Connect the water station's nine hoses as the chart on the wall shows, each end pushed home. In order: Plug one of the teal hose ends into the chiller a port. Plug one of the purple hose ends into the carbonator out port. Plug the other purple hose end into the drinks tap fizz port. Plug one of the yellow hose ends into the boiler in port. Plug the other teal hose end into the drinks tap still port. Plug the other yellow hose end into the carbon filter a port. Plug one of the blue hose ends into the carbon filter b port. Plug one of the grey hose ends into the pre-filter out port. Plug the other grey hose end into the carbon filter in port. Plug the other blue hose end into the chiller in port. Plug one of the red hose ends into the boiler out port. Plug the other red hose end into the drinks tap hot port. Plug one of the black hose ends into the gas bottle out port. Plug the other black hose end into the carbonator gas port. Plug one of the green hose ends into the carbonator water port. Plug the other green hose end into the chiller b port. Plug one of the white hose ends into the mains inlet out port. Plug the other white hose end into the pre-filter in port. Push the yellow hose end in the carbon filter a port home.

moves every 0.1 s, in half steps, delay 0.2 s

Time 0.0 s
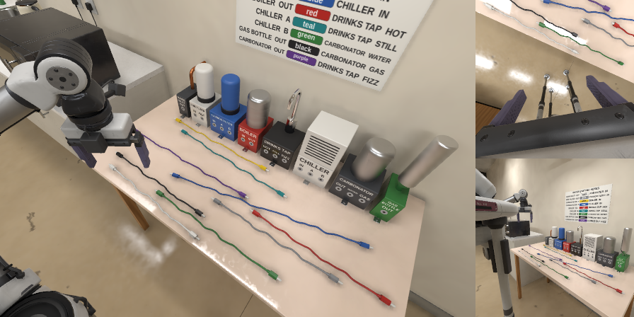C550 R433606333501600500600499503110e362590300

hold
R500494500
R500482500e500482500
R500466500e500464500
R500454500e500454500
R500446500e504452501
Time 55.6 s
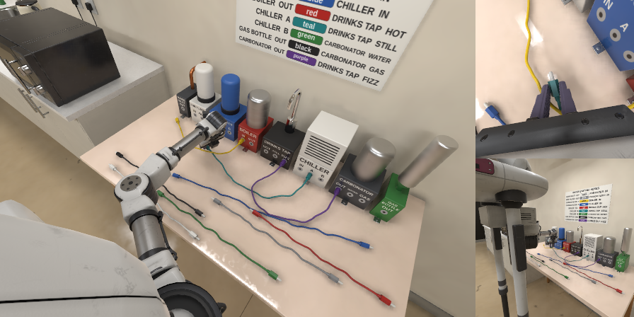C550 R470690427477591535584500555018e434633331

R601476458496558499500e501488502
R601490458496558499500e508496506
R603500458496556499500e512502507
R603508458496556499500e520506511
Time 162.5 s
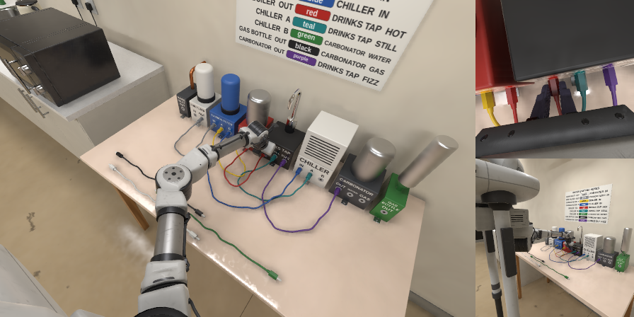C550 R533697422524591535582500443018e460629335

hold
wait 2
R497482497
R491464490500502500500
R476448473500514500500
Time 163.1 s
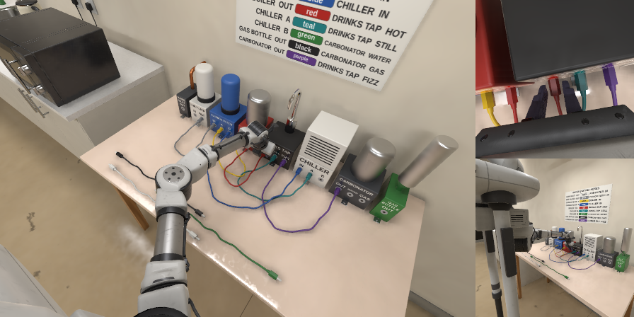C550 R533697422524591535582500443028e459629335

R459444455500528500500e423470483
R442452439500544500500e401478473
R430470426501554502500e395494462
R425488421501558502500e399508457
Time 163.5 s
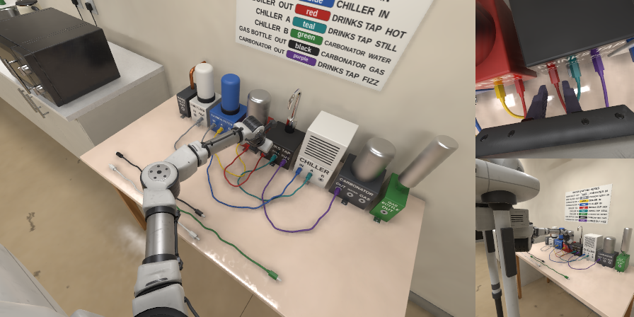C550 R528687416527591532576500435028e450624333

R422496419498560501500e406516451
R422502418498560501500e416518450
R422504418498560501500e426524449
R420508418498560501500e435526449
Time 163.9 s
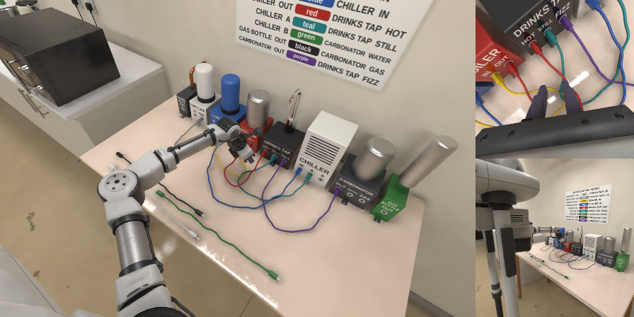C550 R513683400538591519544501410028e428624324

R418512419500560500500e438522446
R417516415501560502500e442520445
R414516413499560502500e449516448
R412520412498558501500e452514447
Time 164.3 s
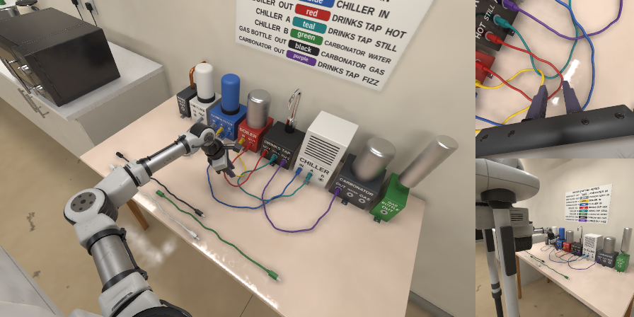C550 R496684383543591502502501400028e413629313

R413526414498556501500e456514446
R418530421498550501500e460516444
R430532432499540502500e469514453
R450528451499526502500e478512465
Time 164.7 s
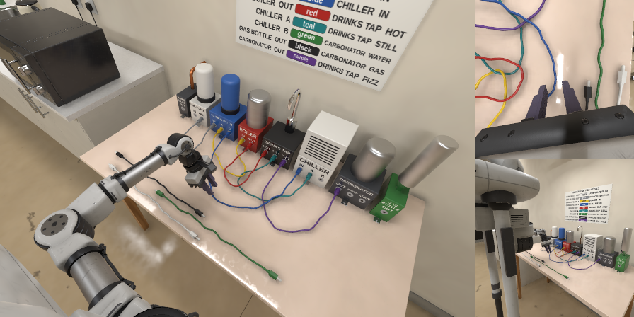C550 R478688365539591484461501408028e402632301

R466524468498516501500e484510473
R483514484
hold
hold
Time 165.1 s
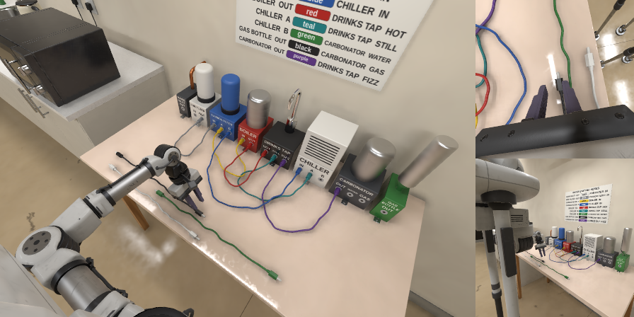C550 R467693354535591476443500418028e397635292

hold
R501518498500502500496
R503536497
R503546497500502500500
R502544499
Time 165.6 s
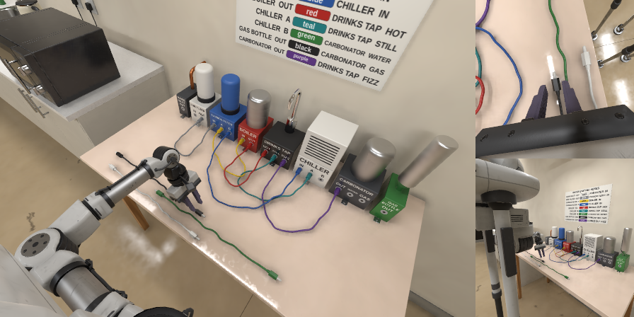C550 R466695353534591475441500419028e397636292

R500534500e502508501
R500522500e503504503
R500510500
hold
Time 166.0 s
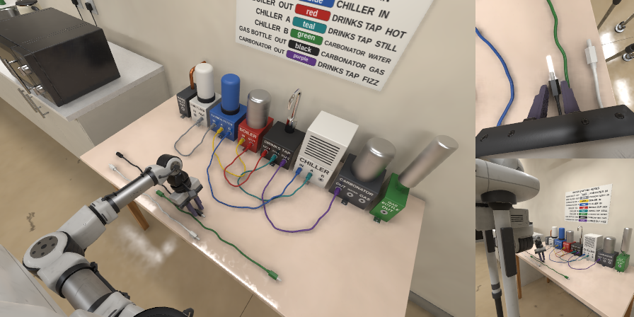C550 R467703352534590475441500420024e398640292

hold
R500502500500502500476
hold
hold
hold
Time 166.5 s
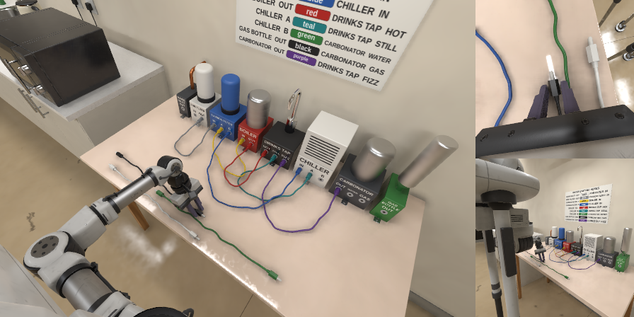C550 R467705352534591474440500420024e398641292

hold
hold
R502482499500498500500
R510462497500496500500
R526440497500494500500
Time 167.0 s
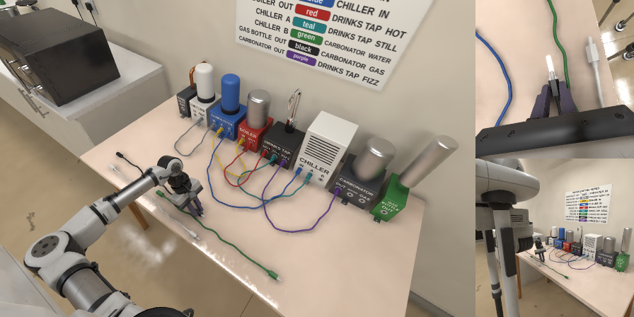C550 R467705352534591474440500420018e398641292

R545426496500490500500e502460514
R571418493500482500500
R591420492500476500500
R607430490499472498500e520468534
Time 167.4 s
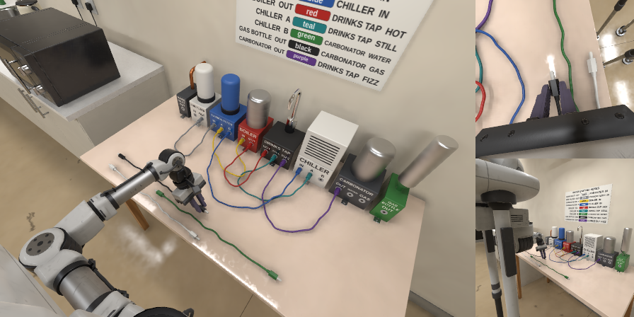C550 R472694352535591476444500417018e398635293

R613442488499470498500e528466542
R619452487499468498500e533470545
R623462488499466498500e544472554
R625472487499466498500e553472558
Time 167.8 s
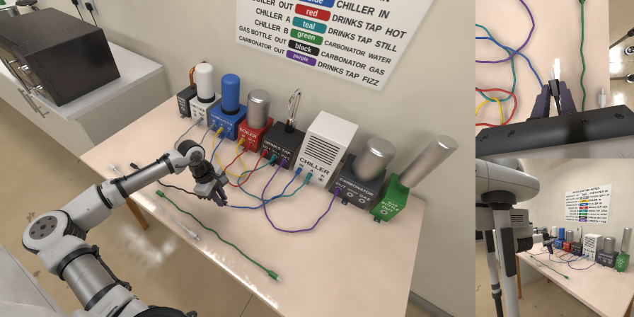C550 R493679350538591484462500408018e402627301

R626480485499466498500e562470560
R627484486499466498500e575464563
R627490486499466498500e583470562
R627492486499466498500e593466560
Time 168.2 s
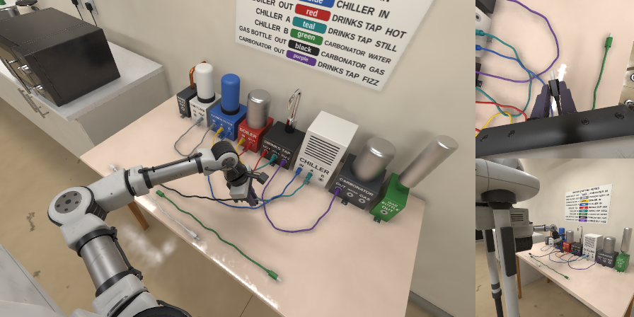C550 R520672347542591494486500401018e413621313

R627496486500464500500
R625500487500464500500
R625502487502464499500
R625504487501464498500e628480536
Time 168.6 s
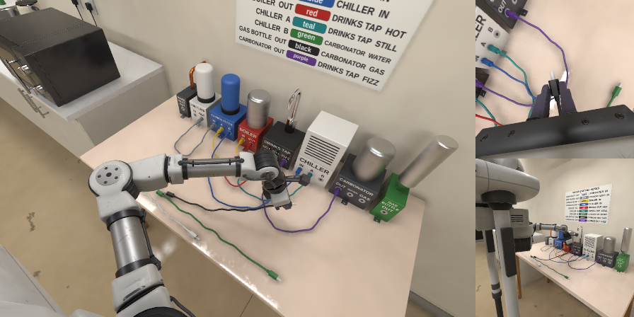C550 R547670344542591504511499401018e434613326

R625506489499464498500e631482527
R625512489500466500500e637490517
R624516489500466500500e643502507
R624520489500464500500e644510496
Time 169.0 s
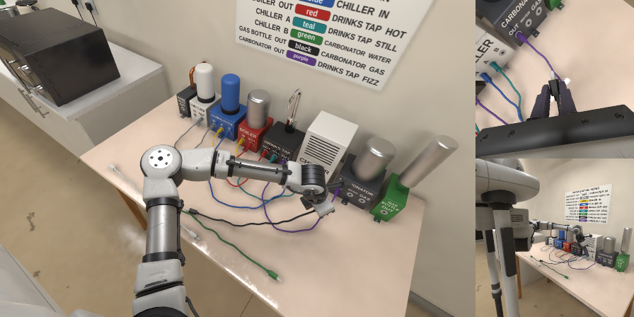C550 R574671341540591515537499407018e461609334

R622524490500464500500e641512485
R620534492502464499500e638518473
R617542495502466499500e637532463
R610554499500468500500e631542454
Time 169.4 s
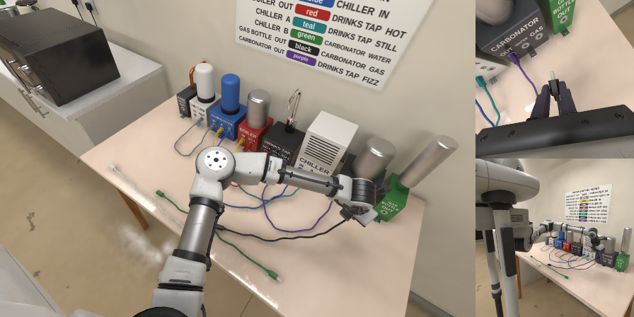C550 R600675338534591524559499419018e491610334

R601562504500470500500e616542446
R580564514502476499500
R561558519502482499500
R537542523
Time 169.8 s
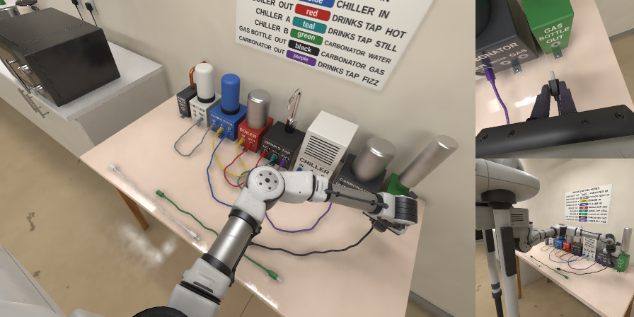C550 R624686337527591532576500435018e519618324

R521524523502496499500
R509510518
hold
hold
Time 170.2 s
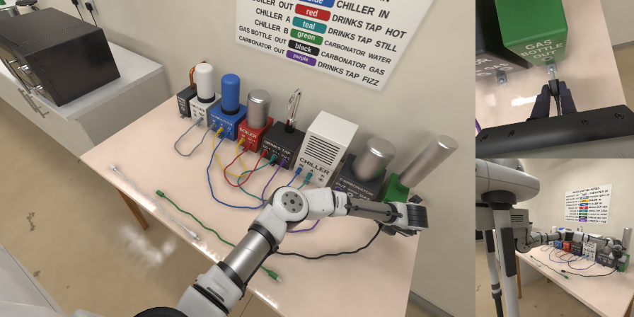C550 R634695341525591535581500442018e530625316

hold
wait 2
R501502504
R504500507500498500500
R506500509
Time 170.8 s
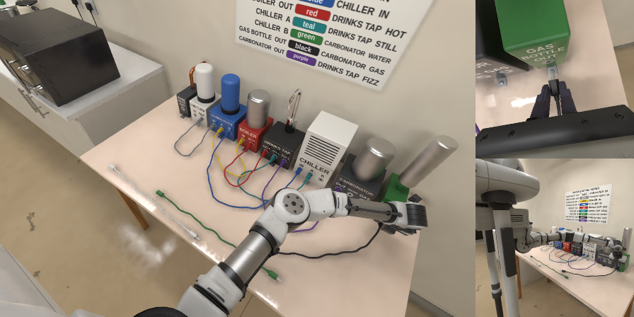C550 R634696342525590535581500442018e531626316

R506500507498498501500
R505500509
R505500509500498500500
R505498509
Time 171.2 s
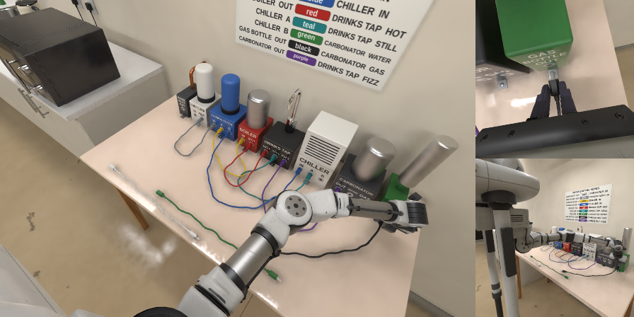C550 R635696343524591535582500443018e532626315

R506498509
R507500511
R508500508
R507500511
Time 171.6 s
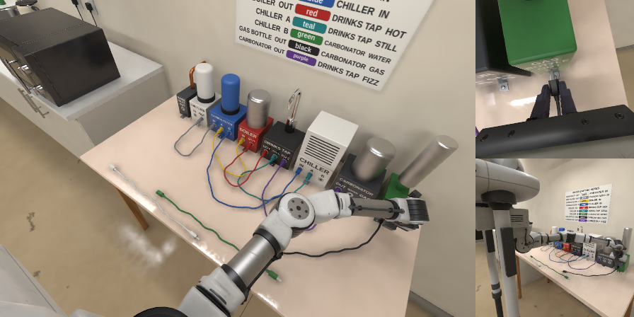C550 R636696346524591535583500444018e534627313

R507498511
R509498510
R510498514
R509498512
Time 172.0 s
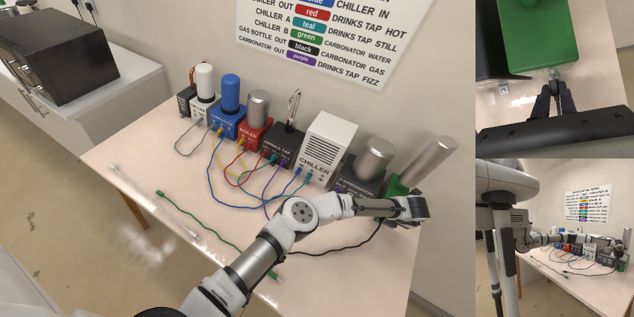C550 R637696347523591534583500444018e536628311

R510498514
R513498517
R513498519
hold
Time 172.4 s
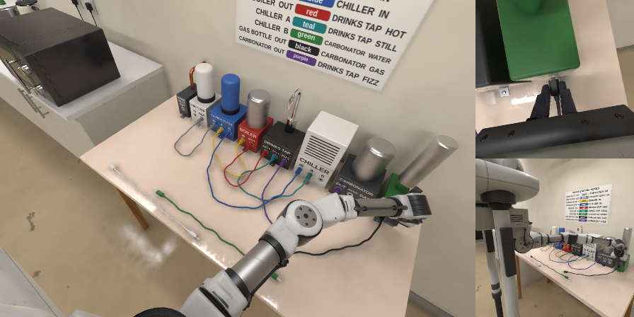C550 R638696348522592534583501444018e538629309

hold
R506498509
R503498505
R501498502
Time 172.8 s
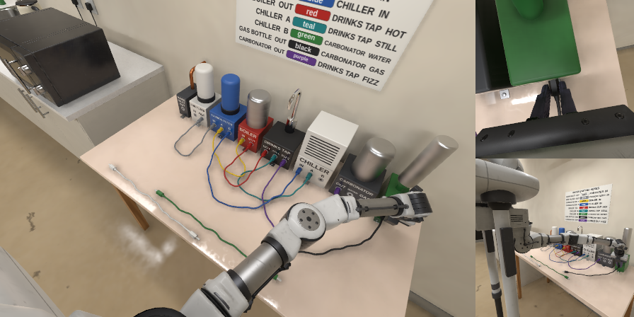C550 R639696349522592533583501444018e539629308

R499498498
hold
R499498498
hold
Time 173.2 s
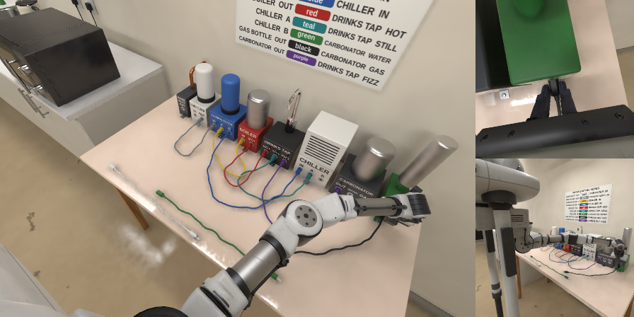C550 R639696349523591534583500444018e538629310

hold
R500500500500500500510
hold
hold
R500500500
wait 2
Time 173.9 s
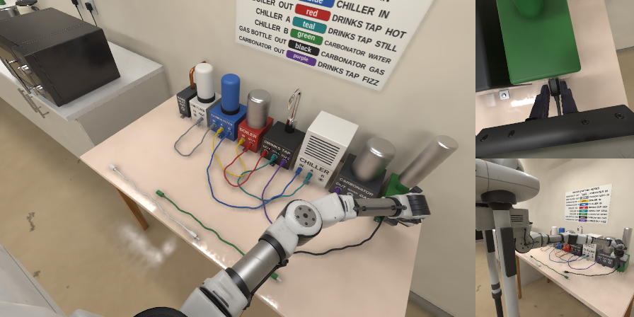C550 R639696349524591535582500443027e538629310

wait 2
R497484497e493480506
R488464495500496500500e486468516
R462450498500486500500e462464535
R432450500500474500500e441458549
